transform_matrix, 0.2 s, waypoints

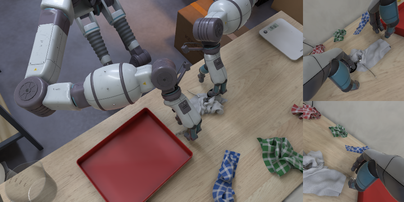R 809 -129 897, 0 0 -100, 100 2 0, 32, tips 21 32 153, 30 85 154, 6 84 155. L 712 68 881, -15 -1 -99, -99 -4 15, 46, tips 21 -25 153, 30 -91 155, 6 -92 155. Base. Camera 1069 -467 1790, -41 29 -87, 58 82 0
right matrix: -0.021 1.000 -0.001 0.809 1.000 0.021 0.000 -0.129 0.000 -0.001 -1.000 0.897; gripper: 0.032; thumb: 0.021 0.032 0.153; index: 0.030 0.085 0.154; middle: 0.006 0.084 0.155
left matrix: 0.042 -0.987 -0.154 0.712 -0.999 -0.041 -0.012 0.068 0.005 0.155 -0.988 0.881; gripper: 0.046; thumb: 0.021 -0.025 0.153; index: 0.030 -0.091 0.155; middle: 0.006 -0.092 0.155
base: 0.000 0.000 0.000

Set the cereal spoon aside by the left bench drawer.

right matrix: -0.026 1.000 0.000 0.809 1.000 0.026 0.002 -0.128 0.002 0.000 -1.000 0.887; gripper: 0.024; thumb: 0.021 0.036 0.152; index: 0.030 0.083 0.154; middle: 0.006 0.082 0.154
left matrix: 0.043 -0.985 -0.165 0.712 -0.999 -0.041 -0.012 0.068 0.005 0.165 -0.986 0.878; gripper: 0.047; thumb: 0.021 -0.025 0.154; index: 0.030 -0.092 0.155; middle: 0.006 -0.092 0.154
base: 0.001 0.000 0.000
